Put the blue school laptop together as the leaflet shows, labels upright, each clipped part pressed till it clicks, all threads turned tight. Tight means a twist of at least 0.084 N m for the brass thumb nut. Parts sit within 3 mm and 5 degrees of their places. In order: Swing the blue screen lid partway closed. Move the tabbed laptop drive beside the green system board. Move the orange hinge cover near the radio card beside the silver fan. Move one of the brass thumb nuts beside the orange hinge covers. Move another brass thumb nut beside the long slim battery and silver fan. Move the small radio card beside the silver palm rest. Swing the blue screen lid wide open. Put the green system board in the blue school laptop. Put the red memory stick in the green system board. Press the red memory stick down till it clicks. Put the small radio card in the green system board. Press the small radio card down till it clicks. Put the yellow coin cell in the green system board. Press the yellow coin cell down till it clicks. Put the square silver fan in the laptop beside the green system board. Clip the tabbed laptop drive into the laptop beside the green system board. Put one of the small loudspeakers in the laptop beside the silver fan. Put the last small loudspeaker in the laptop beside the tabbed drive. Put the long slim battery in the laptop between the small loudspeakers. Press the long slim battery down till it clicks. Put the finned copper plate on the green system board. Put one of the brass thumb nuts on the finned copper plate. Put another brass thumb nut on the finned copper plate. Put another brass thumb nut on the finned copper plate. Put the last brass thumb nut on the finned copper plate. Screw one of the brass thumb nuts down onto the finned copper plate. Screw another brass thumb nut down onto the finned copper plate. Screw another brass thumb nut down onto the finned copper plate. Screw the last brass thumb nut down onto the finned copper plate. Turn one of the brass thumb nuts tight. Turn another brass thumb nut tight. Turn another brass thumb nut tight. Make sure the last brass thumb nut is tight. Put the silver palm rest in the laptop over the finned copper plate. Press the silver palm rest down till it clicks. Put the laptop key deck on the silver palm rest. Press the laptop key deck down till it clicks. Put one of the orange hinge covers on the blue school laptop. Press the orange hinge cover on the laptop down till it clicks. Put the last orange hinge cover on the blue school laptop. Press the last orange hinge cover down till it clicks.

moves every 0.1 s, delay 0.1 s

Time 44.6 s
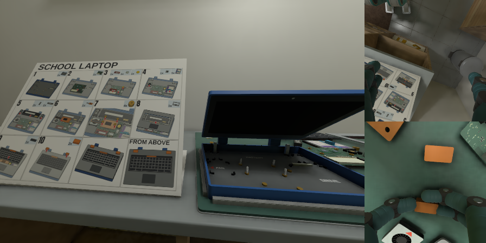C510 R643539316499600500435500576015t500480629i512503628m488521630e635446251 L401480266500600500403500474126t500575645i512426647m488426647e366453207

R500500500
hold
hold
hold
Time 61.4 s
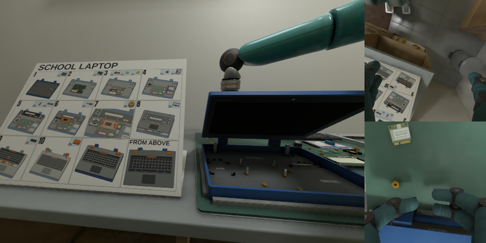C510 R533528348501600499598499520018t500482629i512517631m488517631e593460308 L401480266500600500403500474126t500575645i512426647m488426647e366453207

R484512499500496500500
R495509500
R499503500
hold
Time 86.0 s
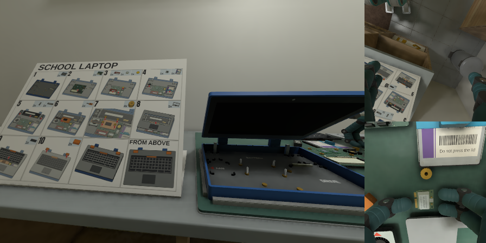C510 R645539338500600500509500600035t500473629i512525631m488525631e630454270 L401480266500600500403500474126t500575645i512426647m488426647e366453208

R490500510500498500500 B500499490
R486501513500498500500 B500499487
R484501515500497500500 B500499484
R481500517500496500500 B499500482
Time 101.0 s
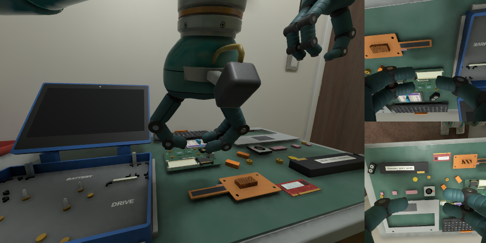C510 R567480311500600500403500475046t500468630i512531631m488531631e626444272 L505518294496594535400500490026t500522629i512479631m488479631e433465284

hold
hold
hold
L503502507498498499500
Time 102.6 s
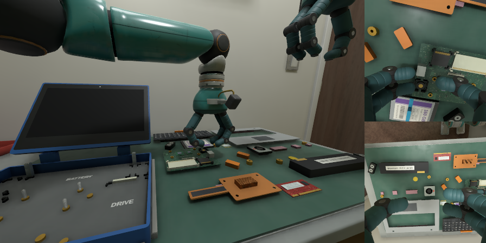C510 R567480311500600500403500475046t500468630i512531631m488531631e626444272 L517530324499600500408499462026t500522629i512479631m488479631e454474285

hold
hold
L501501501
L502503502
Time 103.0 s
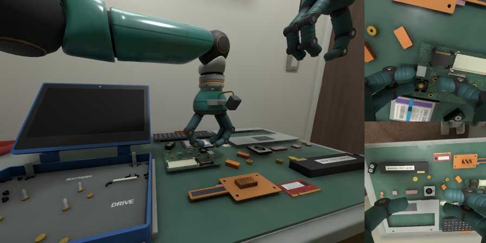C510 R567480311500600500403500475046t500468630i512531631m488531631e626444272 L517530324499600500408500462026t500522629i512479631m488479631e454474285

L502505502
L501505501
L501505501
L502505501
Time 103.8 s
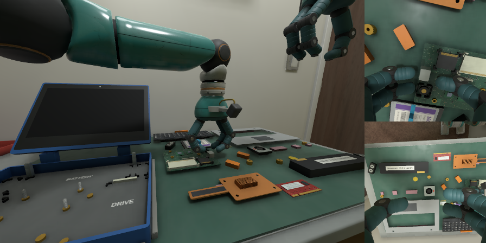C510 R567480311500600500403500475046t500468630i512531631m488531631e626444272 L518534325499600500408500462026t500522629i512479631m488479631e455476285

L500505500
L500505500
L500506500
L500506500
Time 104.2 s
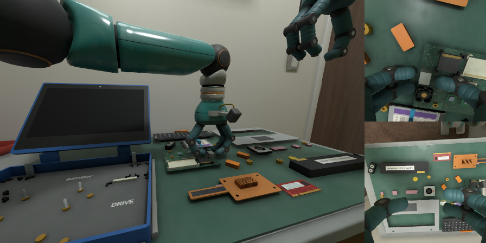C510 R567480311500600500403500475046t500468630i512531631m488531631e626444272 L518537325499600500408500462026t500522629i512479631m488479631e455478284

L500505500
L500500500t500500501
hold
hold
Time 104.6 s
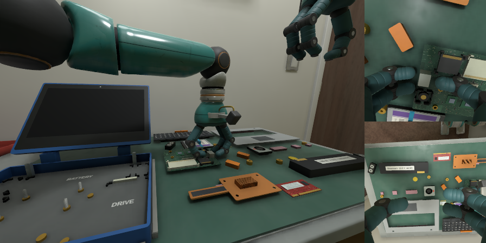C510 R567480311500600500403500475046t500468630i512531631m488531631e626444272 L518537325499600500408499462026t500522629i512479631m488479631e456478284

L500500500
Lt500500501
Lt500501501
Lt500496501i500505500m500505500
hold
Lt500496500i500505500m500505500
Lt500497500i500505500m500505500
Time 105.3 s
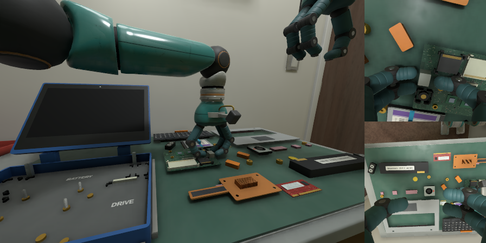C510 R567480311500600500403500475046t500468630i512531631m488531631e626444272 L518537325499600500408500462019t500519630i512483631m488483631e455478284

Lt500497500i500505500m500505500
Lt500497500i500505500m500499500
Lt500497500i500501500m500499500
Lt500496500
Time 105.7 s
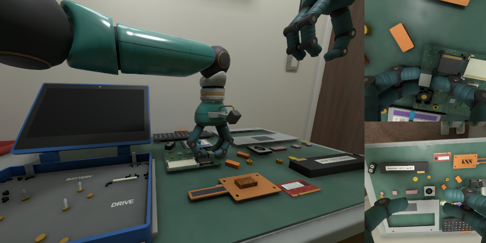C510 R567480311500600500403500475046t500468630i512531631m488531631e626444272 L518537325499600501408500462013t500515629i512487631m488485631e456478284

Lt500496500i500500499
Lt500501500i500502499m500501500
Lt500498497i500506497m500504498
Lt500494496i500509496m500507497
Lt500491495i500510495m500508496
Lm500506497
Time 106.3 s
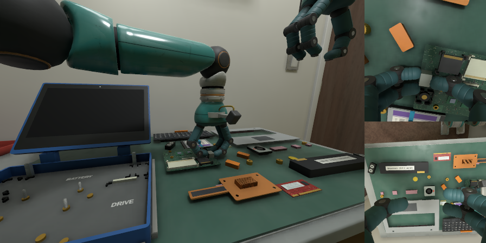C510 R567480311500600500403500475046t500468630i512531631m488531631e626444272 L518537325499600500408500462010t500514629i512487631m488487630e455478284

Lt500491495m500506497
hold
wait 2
L498500502 B498499500
L496500505 B495499499
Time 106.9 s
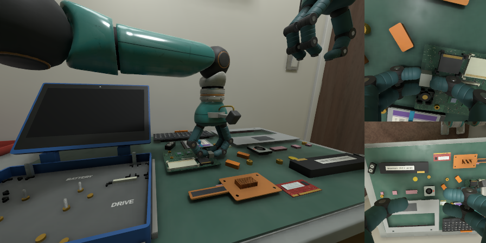C510 R567480311500600500403500475046t500468630i512531631m488531631e627444272 L518537325500600500408500462009t500513629i512487631m488487630e455478284

L495500508500499500500 B492498498
L493500510 B489497498
L492500511 B487497498
L492500511 B487497498
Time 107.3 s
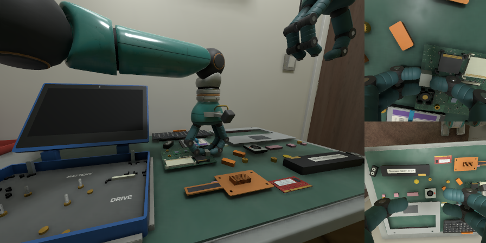C510 R567480311500600500403500475046t500468630i512531631m488531631e627444271 L515537329500600500408500461009t500513629i512487631m488487630e455478284

L492500511 B487497498
L492500512500499500500 B488497498
L493500511 B489497498
L494500508 B491498498
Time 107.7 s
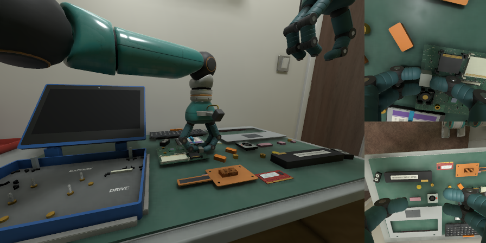C510 R567480311500600500403500475046t500468630i512531631m488531631e627444271 L511537334500600500408500460009t500513629i512487631m488487630e456478284

L496500506 B493499498
hold
hold
L500501501
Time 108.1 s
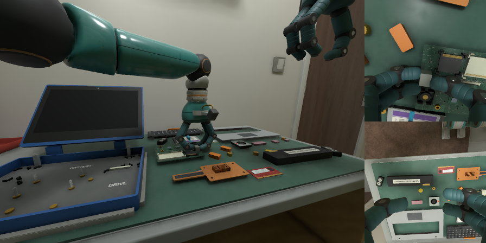C510 R567480311500600500403500475046t500468630i512531631m488531631e626444272 L510537336500600500408500460009t500513629i512487631m488487630e456478285

hold
hold
hold
hold
L500492500
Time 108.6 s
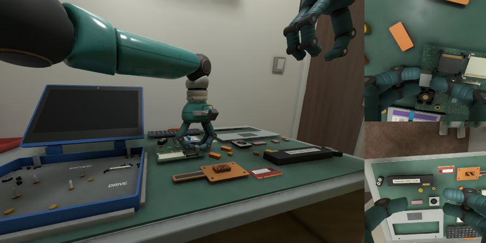C510 R567480311500600500403500475046t500468630i512531631m488531631e626444272 L510537336500600500408500460009t500513629i512487631m488487630e456478284

L499482499
L495471496
L489465492
L483460488
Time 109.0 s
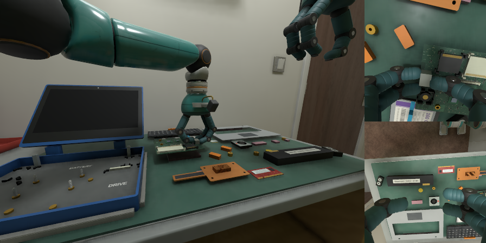C510 R567480311500600500403500475046t500468630i512531631m488531631e626444272 L508528334500600501408500460009t500513629i512487631m488487630e451473285

L478459484
L476459482e468480499
L476458481e471476498
L476458481e471470495
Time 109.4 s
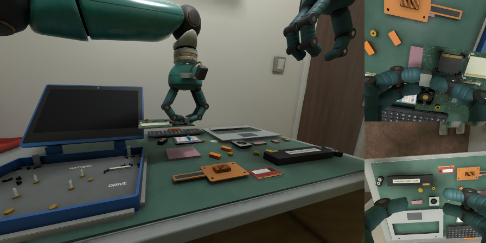C510 R567480311500600500403500475046t500468630i512531631m488531631e626444272 L499510327500600501408500460009t500513629i512487631m488487630e437464285

L476459481t500491495i500512494m500504499e472464492
L473461479e469463488
L471468477e469466486
L467487474499500501500e462482484
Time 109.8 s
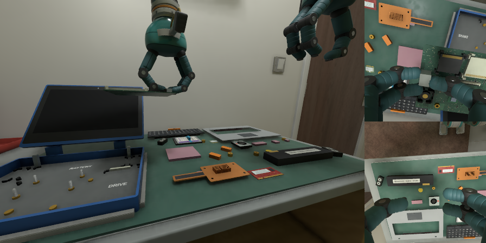C510 R567480311500600500403500475046t500468630i512531631m488531631e626444272 L488493318500600501408500460007t500513629i512487631m488490629e423449280

L466507473e460498485
L469526476
L473537480
L476541481
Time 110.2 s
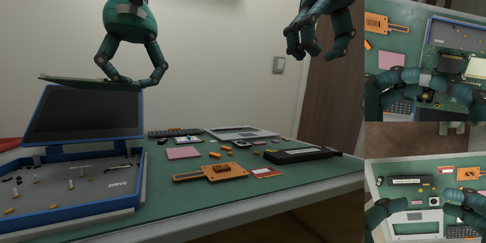C510 R567480311500600500403500475046t500468630i512531631m488531631e626444272 L474498307500600501408500460007t500513629i512487632m488490629e407452274

L476541481
L476541481
L477541482
L479539483t500490494i500513492m500502500
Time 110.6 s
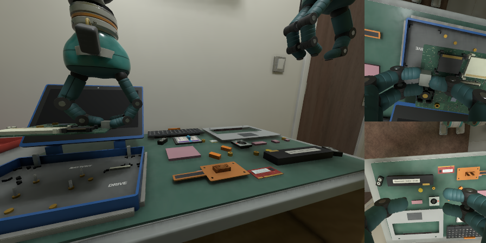C510 R567480311500600500403500475046t500468630i512531631m488531631e626444272 L465514300499600500408500460007t500513629i512487632m488490629e397460269

L481535485
L487527490
L494519495
L499510498
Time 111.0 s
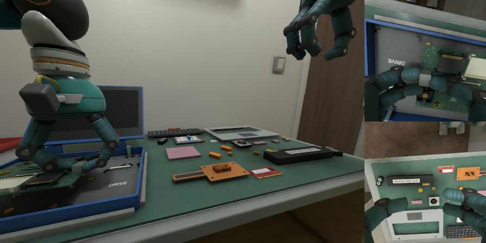C510 R567480311500600500403500475046t500468630i512531631m488531631e626444272 L457530293499600500408499460007t500513629i512487632m488490629e389469263

L500503500
hold
hold
L500500499504503499500
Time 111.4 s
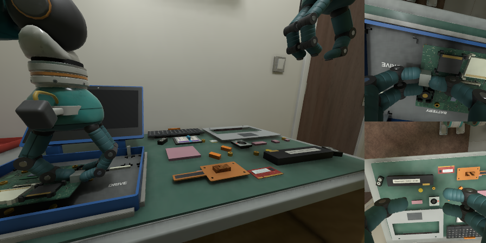C510 R567480311500600500403500475046t500468630i512531631m488531631e626444272 L457532293499600500408499460007t500513629i512487632m488490629e389469263

L500501499508505498500
L500500499506503498500m500501501
hold
hold
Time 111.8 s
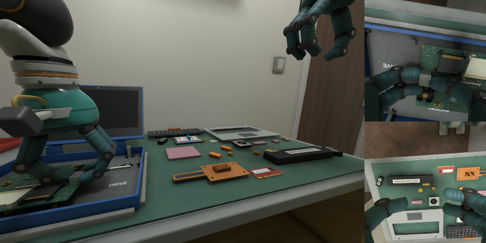C510 R567480311500600500403500475046t500468630i512531631m488531631e626444272 L457532293502600508407504465007t500513629i512487632m488490630e387470260

hold
L500501501
L500503501
L500505501
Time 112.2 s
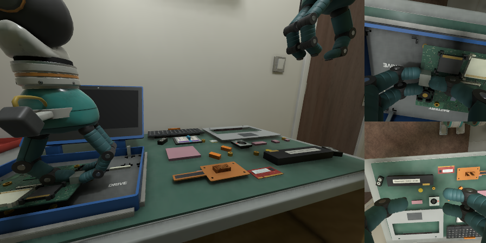C510 R567480311500600500403500475046t500468630i512531631m488531631e626444272 L457533293502600508407504465007t500513629i512487632m488490630e387470260

L500505501
L500504500t500490494i500514492m500502501
L500505500
L500500500500500500500
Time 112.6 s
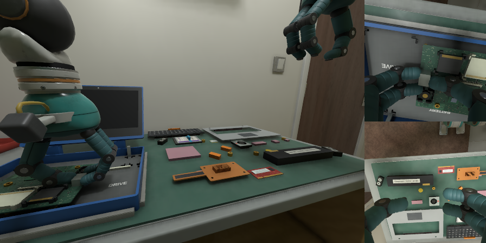C510 R567480311500600500403500475046t500468630i512531631m488531631e626444272 L457534293501600508407504465007t500512629i512487631m488490630e387471261

hold
hold
hold
hold
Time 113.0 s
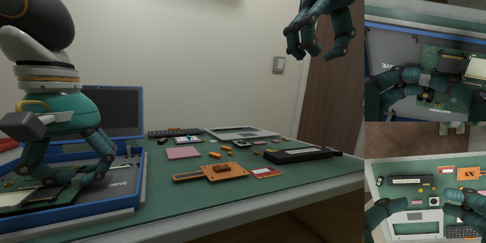C510 R567480311500600500403500475046t500468630i512531631m488531631e626444272 L457533293501600508407504465007t500513629i512488631m488490630e387470261

hold
L500497499
L499494499
hold
L500498500
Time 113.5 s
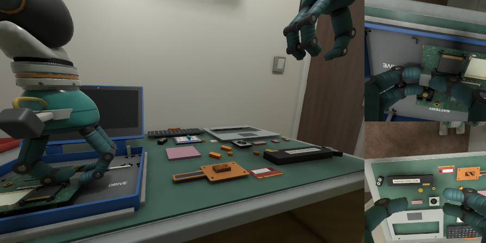C510 R567480311500600500403500475046t500468630i512531631m488531631e626444272 L457532293502600508407504465007t500513630i512488631m488490631e387470260

hold
hold
hold
L500502499501500501500
L501503499502499501500
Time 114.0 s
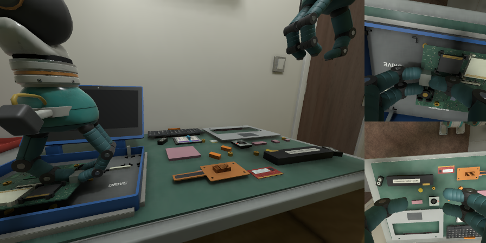C510 R567480311500600500403500475046t500468630i512531631m488531631e626444272 L457532293501600509407504465007t500513630i512488631m488490631e387470260

L501504499
L500504499t500489493
L500505500
L500505500
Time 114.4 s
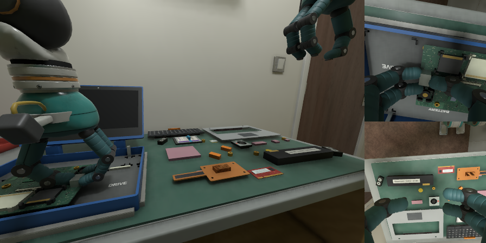C510 R567480311500600500403500475046t500468630i512531631m488531631e626444272 L457533293501599510407504464007t500513629i512488631m488490630e387471260

L500500500
hold
hold
hold
